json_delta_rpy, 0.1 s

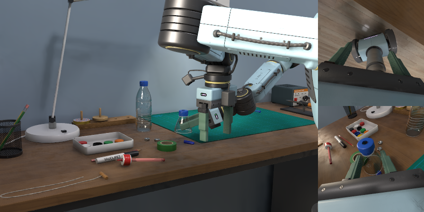R 444 -294 67, 90 23 -37, 24 -97 -1, 45. L 313 -51 112, -1 -1 -100, -50 -87 1, 90. Camera 209 965 382, 24 -95 -20, -97 -25 1

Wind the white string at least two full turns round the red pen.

{"right": {"position": {"x": 10.7, "y": -21.4, "z": 1.1}, "rotation": {"roll": 0.1, "pitch": 0.0, "yaw": -3.3}, "grip": 0.36}, "left": {"position": {"x": -0.4, "y": 0.2, "z": 0.3}}}
